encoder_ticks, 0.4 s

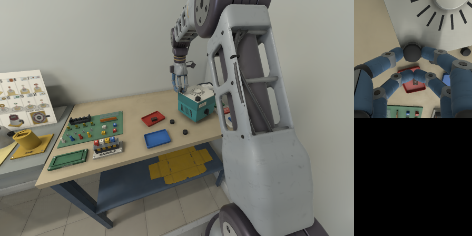R joints 6 36 75 0 69 168, 955 -73 169, 0 0 -100, -99 -10 0, 23, tips 19 -20 147, 18 19 147, -18 7 143, -18 -6 143. Torso joints 319. Base. Head -19 39. Camera 320 162 503, 74 -26 -63, -33 -94 0
2121,2462,2897,2048,2833,3955,23,19,-20,147,18,19,147,-18,7,143,-18,-6,143,319,0,0,2048,1830,2489

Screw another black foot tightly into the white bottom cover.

2128,2445,2925,2048,2820,3502,28,19,-23,147,18,23,147,-18,11,143,-18,-10,142,319,0,0,2048,1830,2489
